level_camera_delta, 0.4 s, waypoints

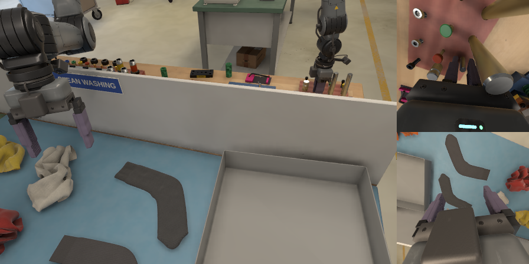R -300 343 376, 4 97 -24, -99 0 -16, 94. L 443 676 962, 0 100 0, -8 0 -100, 24. Base. Camera 727, -6 66 75, 100 9 0

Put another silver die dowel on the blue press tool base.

R500500500 L501503500500500500476 B500500500
